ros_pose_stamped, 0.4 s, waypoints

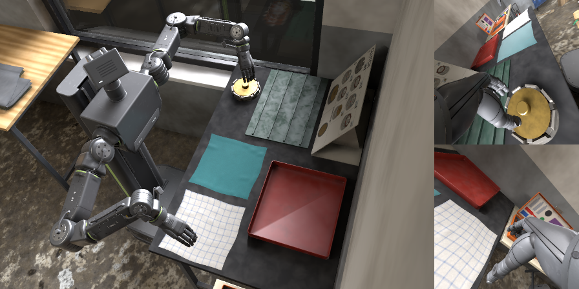R 460 -332 173, 0 0 -100, 100 0 0, 81, tips 13 -10 103, 18 89 104, 3 90 105, -11 90 102, -24 88 86. L 344 473 100, 0 1 -100, -57 82 1, 54, tips 12 -6 105, 18 -72 105, 4 -72 106, -10 -73 102, -23 -75 92. Base. Camera 949 -679 1422, -35 47 -81, 90 42 -14
right_pose: {position: {x: 0.4600, y: -0.3321, z: 0.1728}, orientation: {x: -0.707, y: -0.707, z: 0.001, w: 0.001}}
right_gripper: {position: 0.0806}
right_thumb: {thumb_x: 0.0125, thumb_y: -0.0104, thumb_z: 0.1033}
right_index: {index_x: 0.0177, index_y: 0.0890, index_z: 0.1043}
right_middle: {middle_x: 0.0033, middle_y: 0.0896, middle_z: 0.1053}
right_ring: {ring_x: -0.0105, ring_y: 0.0899, ring_z: 0.1022}
right_little: {little_x: -0.0237, little_y: 0.0878, little_z: 0.0858}
left_pose: {position: {x: 0.3436, y: 0.4728, z: 0.1003}, orientation: {x: -0.298, y: 0.955, z: 0.003, w: 0.001}}
left_gripper: {position: 0.0536}
left_thumb: {thumb_x: 0.0122, thumb_y: -0.0060, thumb_z: 0.1045}
left_index: {index_x: 0.0176, index_y: -0.0721, index_z: 0.1054}
left_middle: {middle_x: 0.0038, middle_y: -0.0723, middle_z: 0.1056}
left_ring: {ring_x: -0.0102, ring_y: -0.0728, ring_z: 0.1021}
left_little: {little_x: -0.0231, little_y: -0.0749, little_z: 0.0918}
base: {forward: 0.0000, left: 0.0000, turn_left: 0.000}

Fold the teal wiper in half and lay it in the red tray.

right_pose: {position: {x: 0.4604, y: -0.3237, z: 0.1705}, orientation: {x: -0.707, y: -0.708, z: 0.001, w: 0.001}}
right_thumb: {thumb_x: 0.0125, thumb_y: -0.0083, thumb_z: 0.1043}
right_index: {index_x: 0.0178, index_y: 0.0870, index_z: 0.1053}
right_middle: {middle_x: 0.0033, middle_y: 0.0866, middle_z: 0.1053}
right_ring: {ring_x: -0.0105, ring_y: 0.0869, ring_z: 0.1022}
right_little: {little_x: -0.0237, little_y: 0.0858, little_z: 0.0868}
left_pose: {position: {x: 0.3464, y: 0.4645, z: 0.1026}, orientation: {x: -0.310, y: 0.951, z: 0.003, w: -0.001}}
left_gripper: {position: 0.0572}
left_thumb: {thumb_x: 0.0122, thumb_y: -0.0030, thumb_z: 0.1045}
left_index: {index_x: 0.0175, index_y: -0.0752, index_z: 0.1054}
left_middle: {middle_x: 0.0038, middle_y: -0.0752, middle_z: 0.1056}
left_ring: {ring_x: -0.0102, ring_y: -0.0758, ring_z: 0.1021}
left_little: {little_x: -0.0231, little_y: -0.0769, little_z: 0.0908}
